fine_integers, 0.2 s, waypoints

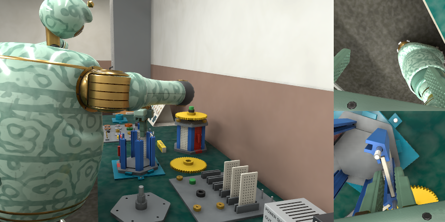R 513 -10 142, 1 -1 -100, 95 30 0, 17. L 382 399 322, 0 1 -100, 0 -100 -1, 110. Base. Camera -400 -737 487, 82 54 -20, 55 -83 1
51290,-967,14217,18476,25295,-60,1696,38182,39895,32243,-31331,-7,69,11000,0,0,0

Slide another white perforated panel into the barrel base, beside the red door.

51339,-951,15363,18467,25298,-51,1696,38162,39880,32259,-31330,-8,64,11000,1,-1,0
